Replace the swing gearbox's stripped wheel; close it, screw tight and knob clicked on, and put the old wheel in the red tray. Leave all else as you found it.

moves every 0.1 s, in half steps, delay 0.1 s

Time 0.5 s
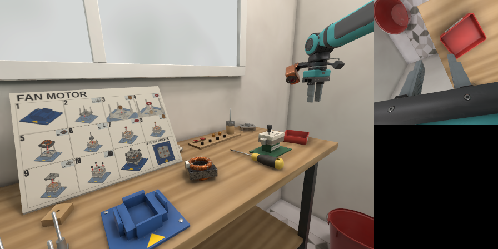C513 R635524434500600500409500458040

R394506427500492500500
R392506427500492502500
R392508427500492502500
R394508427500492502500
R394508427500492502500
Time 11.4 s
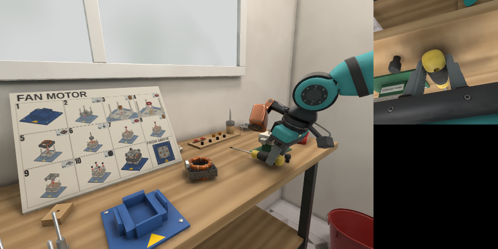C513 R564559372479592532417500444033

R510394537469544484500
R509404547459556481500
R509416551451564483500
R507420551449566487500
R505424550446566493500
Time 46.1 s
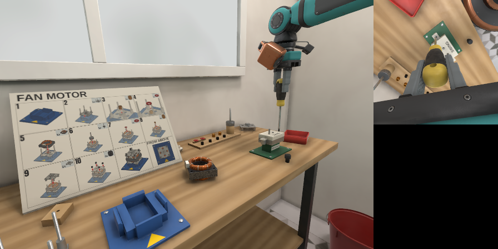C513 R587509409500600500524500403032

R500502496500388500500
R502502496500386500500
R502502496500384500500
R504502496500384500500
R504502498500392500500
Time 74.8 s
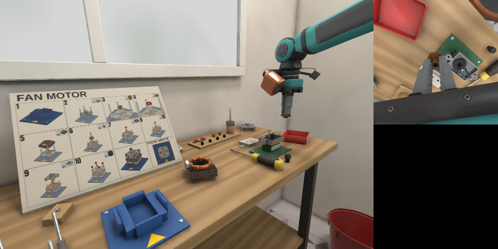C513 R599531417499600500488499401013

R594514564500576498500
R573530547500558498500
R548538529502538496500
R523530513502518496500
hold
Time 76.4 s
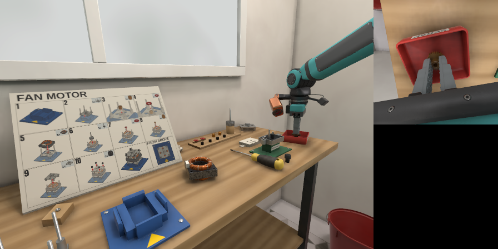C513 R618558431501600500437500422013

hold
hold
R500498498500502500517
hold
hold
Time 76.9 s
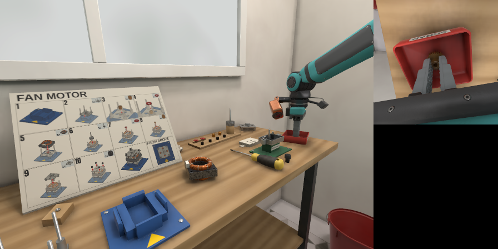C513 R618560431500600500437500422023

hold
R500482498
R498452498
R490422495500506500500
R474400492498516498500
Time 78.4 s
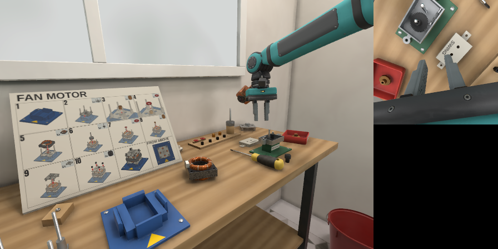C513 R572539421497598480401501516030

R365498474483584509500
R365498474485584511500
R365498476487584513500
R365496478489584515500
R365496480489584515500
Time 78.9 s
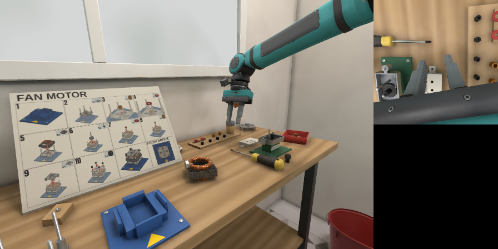C513 R541538416476595478432500573030

R365496482491584517500
R367498482493584518500
R369496482497584520500
R373506484499582520500
R381520487501576518500
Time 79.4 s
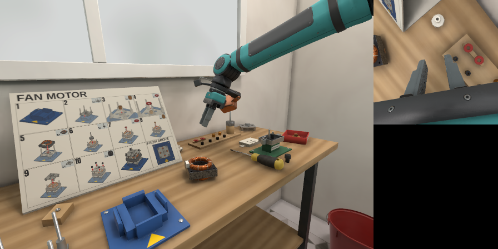C513 R510538412455589496491500600030

R406538490503562514500
R440552494503540510500
R472548498502520506500
hold
R500508500
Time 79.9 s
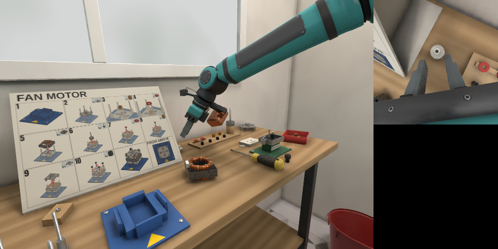C513 R494547411450586514527500596030

hold
hold
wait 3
R504496500
hold
hold
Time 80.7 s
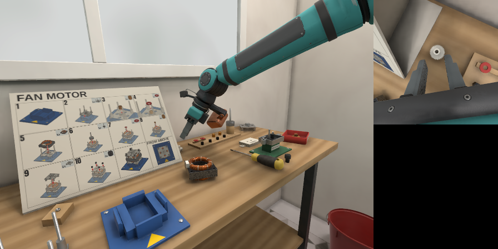C513 R494548411450586514527500596030

hold
R492514504
R482532507
R473546508
R473544508
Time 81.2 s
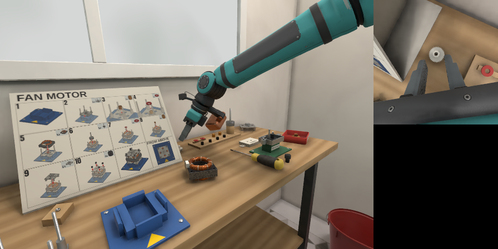C513 R492552412450586514527500596030

R478538507
R482530505
R490518503
R496506502
hold
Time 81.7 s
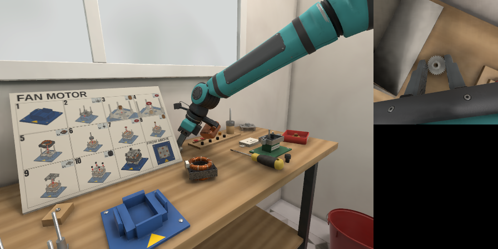C513 R487560413450586514527500596030

hold
R502496498500500502470
hold
hold
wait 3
R504468500
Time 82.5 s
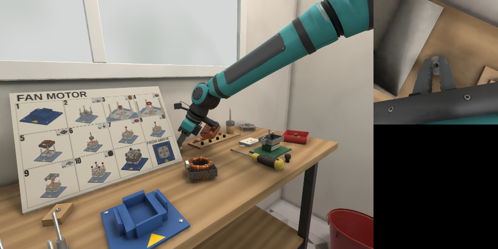C513 R487560413450585514527500596013

R510438499500498500500
R541420492500490500500
R573426486500480500500
R603444484500470500500
R619462481500464500500
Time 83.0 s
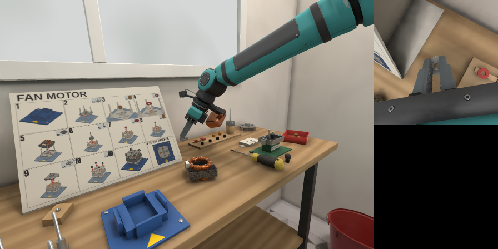C513 R495547412448585510520500598013

R625476480500462500500
R628478478500462500500
R630478478500462498500
R630478478500462498500
R629478480500462498500
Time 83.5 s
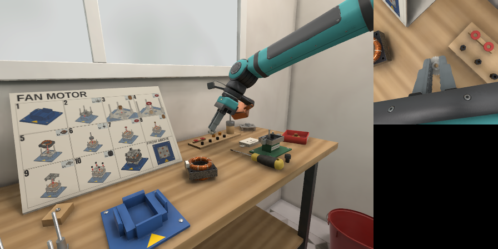C513 R524541407447585495490500600013

R630478478500462498500
R630480478500462498500
R630478478500462498500
R627480480500462498500
R623480481498464498500
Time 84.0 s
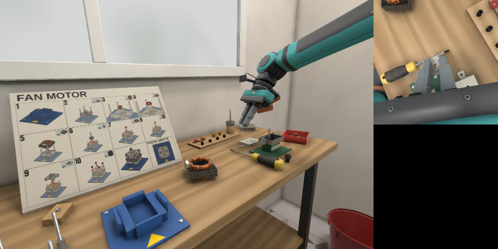C513 R553536402451585480461499592013

R605484484498468498500
R583486487498476498500
R549492491500484498500
hold
hold
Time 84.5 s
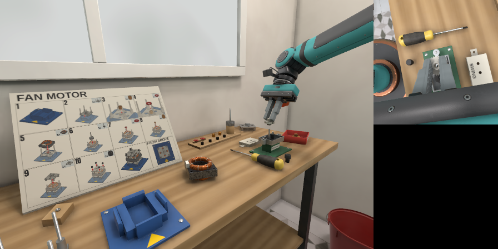C513 R572533399456585471444499583013

R500500498
hold
R502498498
hold
R500504498
R500514498
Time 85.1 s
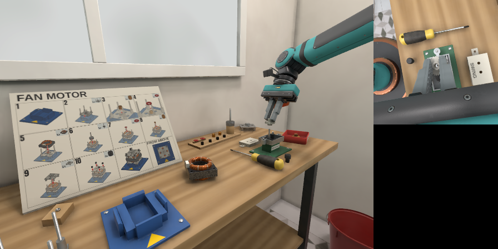C513 R572533399457585471444500583013

R500522498
R500524500
R500518500
hold
hold
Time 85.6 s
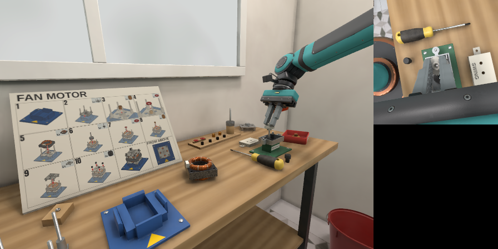C513 R572538399457585470444500583013

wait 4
R500500496
hold
hold
R500498498
hold
hold
R500514498
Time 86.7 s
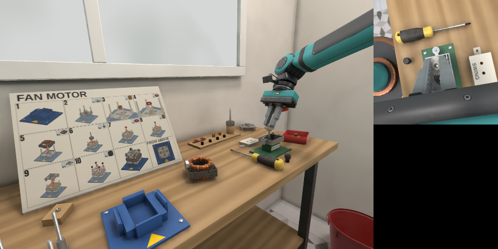C513 R572538399457585471444500583013

R500532498
R500544498
R500544498
R500536498
R500528498
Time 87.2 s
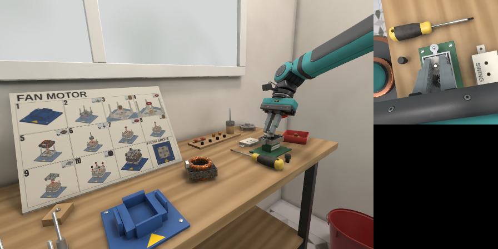C513 R572546399457585470444500583013

R500514498
hold
hold
R500500498500500500511
hold
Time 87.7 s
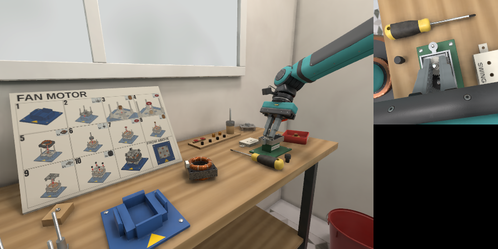C513 R572549399457585471444500583014

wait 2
R500494498
R500472498
R500446498
R500442498
R500454502502500498500
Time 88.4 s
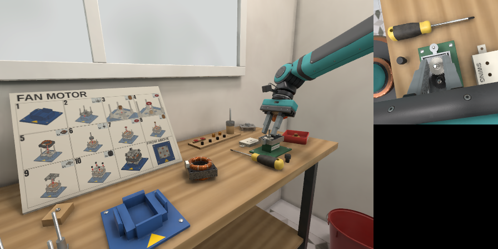C513 R572545399457585470444500583024

R495464522507500488500
R487468547515500477540
R479480581529500460540
R474500603537500448540
R471528606537500446523
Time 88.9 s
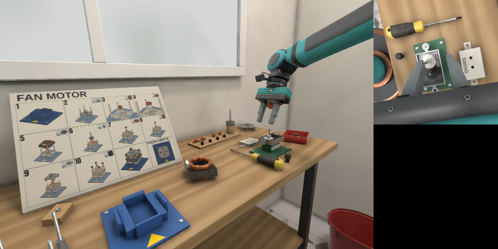C513 R570536407468592478444500583047

R474552593533500454500
R484564561522500469500
R494562530513500485500
R500540508
R502518502
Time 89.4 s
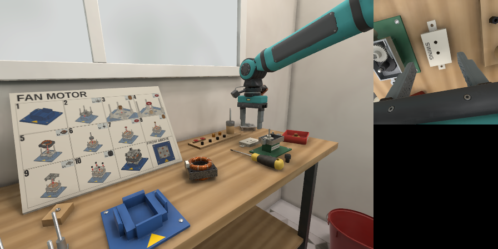C513 R565547425499600499444501583070

hold
hold
hold
R500518498500500498500
R500538498
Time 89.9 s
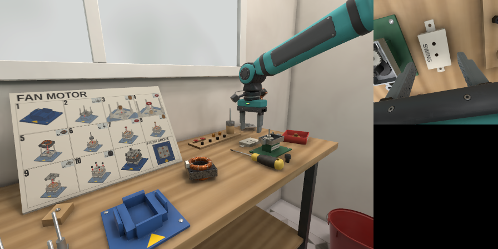C513 R565550425499600500444500583070

R500554498
R500554498
R500548498
R500540498
R500524498
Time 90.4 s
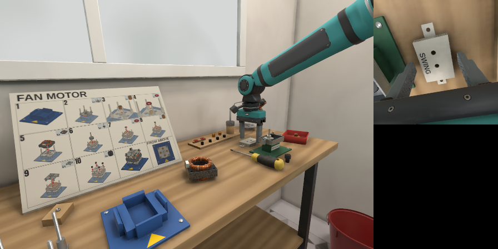C513 R565561425500600500444500583070

hold
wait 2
R502498500500500500460
R502498500500500500460
R502498500500500500460
hold
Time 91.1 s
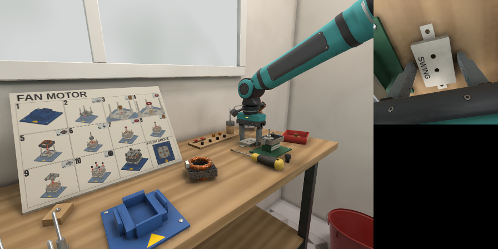C513 R565564425500600500444501583070

hold
hold
R500498498502500500460
R500498498502500500490
R500498498500500500490
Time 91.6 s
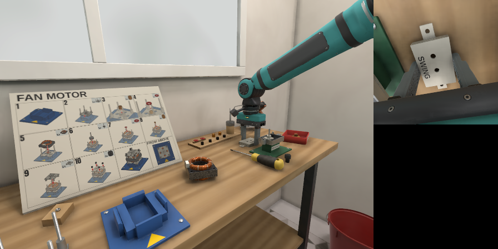C513 R565564425500600500444500583053

R502498498500500500490
hold
hold
hold
R500498500
hold
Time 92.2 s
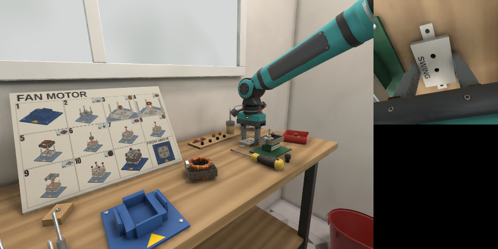C513 R565564425500600500444500583053

hold
hold
R500468498
R500436498
R502400494
R507388486
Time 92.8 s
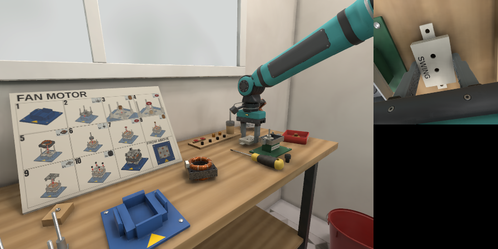C513 R565559425500600500444500583053

R520390463
R532408438
R545442413
R550474403
R545502413
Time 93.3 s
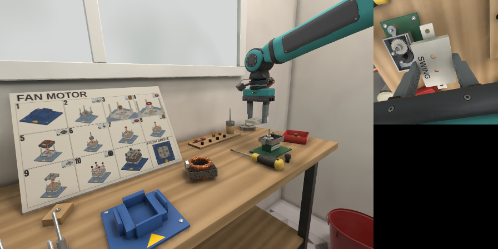C513 R570538416500600501444499583053

R534512432
R518512461
hold
hold
hold
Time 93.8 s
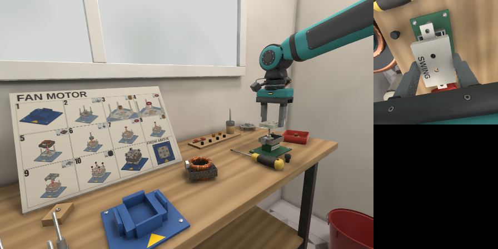C513 R577539402500600500444500583053

hold
R502510498
R502522498
R502532498
R500528498500500502500
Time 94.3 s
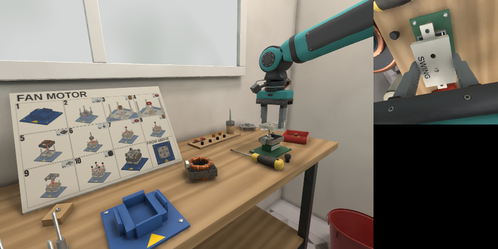C513 R577541402500600500444500583053

R500518498
hold
R502500498
hold
hold
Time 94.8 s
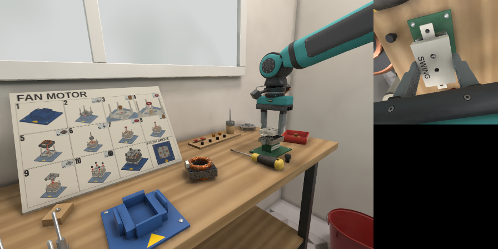C513 R577545402500600500444500583053

R500506498
R500514498
R500520498
R502520498
R502514498
hold
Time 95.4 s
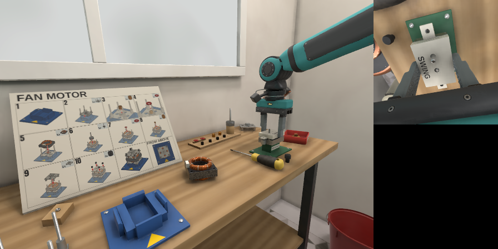C513 R577549402500600500444500583053

hold
R500500498500500500517
hold
hold
hold
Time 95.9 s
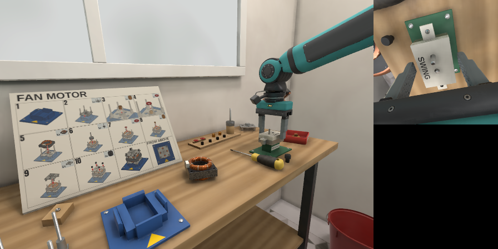C513 R577550402500600500444500583070

R502492498
R502468498
R496444496500498500460
R473432484500488500460
R446436471500476500464
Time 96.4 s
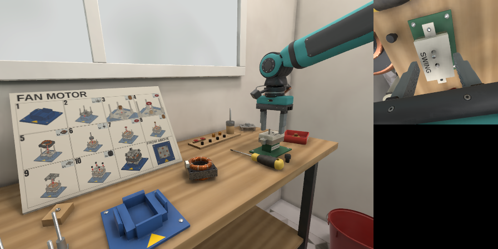C513 R576543402500600500443500582047

R417456455500464500500
R401476446500458500500
R391490441500454500500
R387492441500454500500
R387492439498452502500
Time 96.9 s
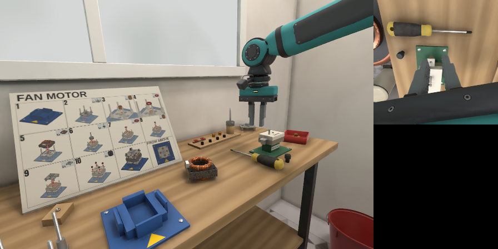C513 R556536391501600501421500562022

R387492439498452502500
R389494439498452502500
R389494439500454502500
R387496441500454502500
R387496441498452502500
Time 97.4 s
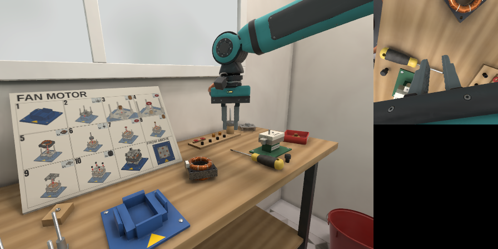C513 R530534378501600501404500529022

R387498441498452502500
R389498441498452502500
R389498439500454502500
R389500441498454502500
R389500441498452502500
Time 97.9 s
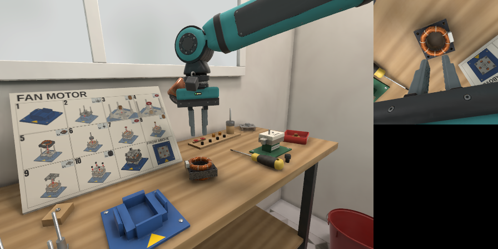C513 R504534365500600501400501491022

R389500441498452502500
R389500441500452502500
R389500441500454502500
R389502441500454500500
R389502441498452500500
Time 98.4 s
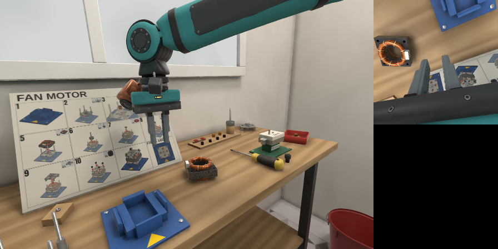C513 R478534352500600501411501455022

R387504441498452502500
R389504441498452502500
R389504441500454502500
R389506441500454502500
R389508441500454502500
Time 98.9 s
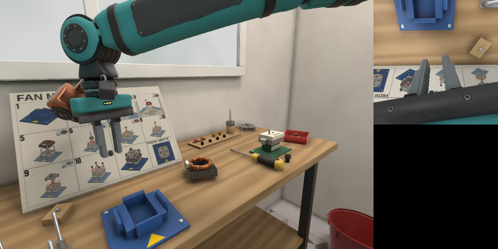C513 R452535338500600501434501425022

R393516443498454500500
R407536448498458500500
R422558459498466502500
R452566473500478502500
R477562487
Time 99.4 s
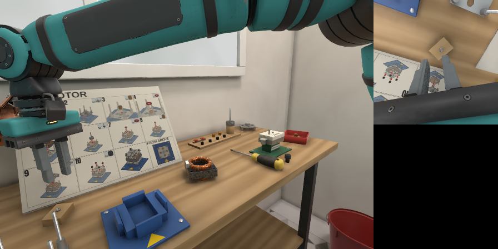C513 R430544327500600500461500408022

R494538496
R502516498
hold
hold
hold
hold
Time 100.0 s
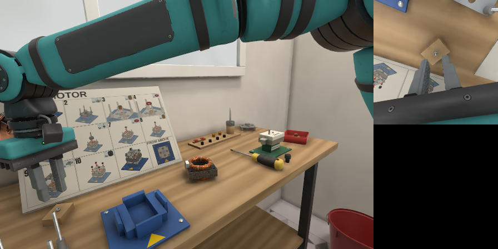C513 R428551326500600500464500407022

hold
hold
R504494500
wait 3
R504518498
R508538498
R508550498
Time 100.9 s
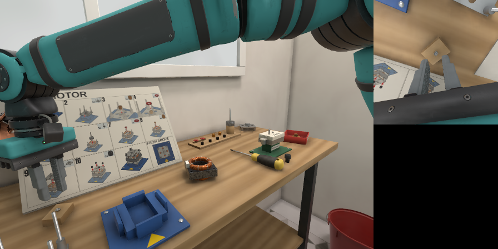C513 R428551326500600500464500407022

R506544498
R502526498
hold
hold
R502496500500498500478
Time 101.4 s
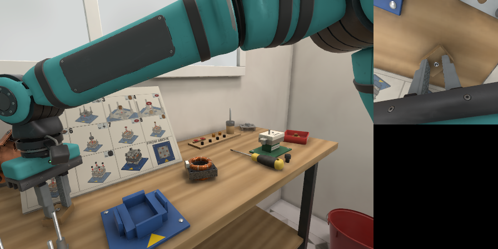C513 R429560326500600500464500407022

hold
R502498500
hold
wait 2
R502474498
R506448500
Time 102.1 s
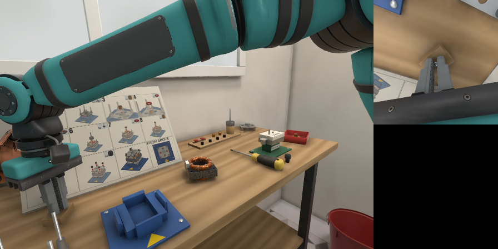C513 R429560326500600500464500407007

R516418505
R533408514500496500500
R558416530500490500500
R584436543500486500500
R603458552500482500500
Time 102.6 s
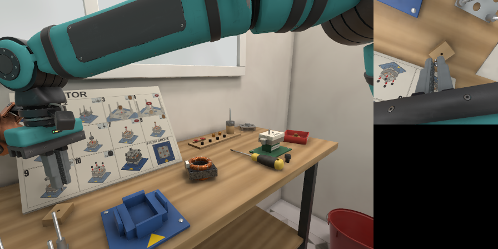C513 R434545329500600500467500406007

R611474557500482500500
R613484559500480500500
R613486559500480500500
R613486559500480500500
R615486559502482498500
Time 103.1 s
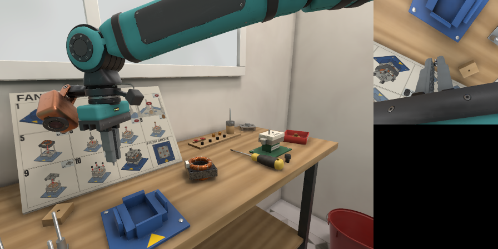C513 R458539342499600500481499402007

R615488559502482498500
R615488557500480498500
R615490559500480500500
R613490559500480500500
R613492559502480500500
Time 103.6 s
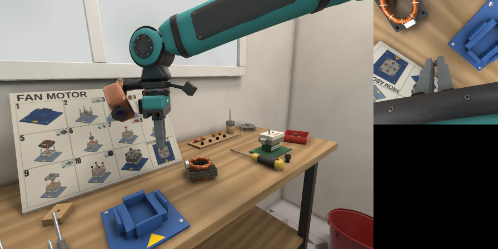C513 R484537355500600499497499400007

R613492559502480498500
R613492559502480498500
R613494559500482498500
R615496559500482500500
R615496559500482500500
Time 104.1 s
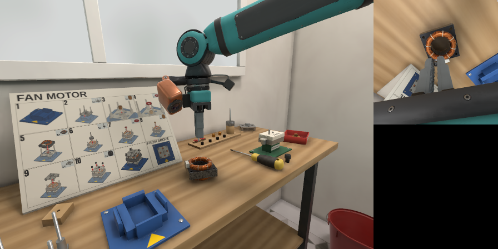C513 R510536369500600500513500401007

R615496559502480500500
R613496561502480498500
R613498561502480498500
R613496561502480498500
R615498559502480498500
